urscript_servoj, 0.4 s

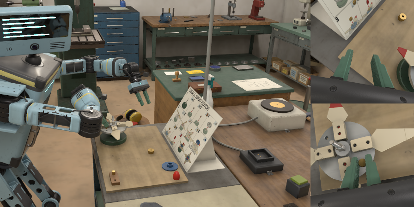R joints 102 9 -90 121 -132 98 95, 403 51 127, 54 13 -83, 24 -97 0, 13. L joints 97 56 -72 96 -89 59 -14, 598 247 166, 41 -48 -77, -76 -64 0, 35. Torso joints 450. Base. Camera 610 -1607 933, 2 92 -38, 100 -1 3
servoj([1.7878, 0.1517, -1.5697, 2.1155, -2.3050, 1.7017, 1.6602]) # right
rq_move(224) # right
servoj([1.6926, 0.9796, -1.2534, 1.6742, -1.5465, 1.0221, -0.2397]) # left
rq_move(174) # left
set_torso([0.450])
set_base([0.000, 0.000, 0.0000])

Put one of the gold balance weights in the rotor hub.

servoj([1.7785, 0.1499, -1.5860, 2.1105, -2.3208, 1.6990, 1.6603]) # right
rq_move(255) # right
set_base([0.000, 0.000, 0.0001])
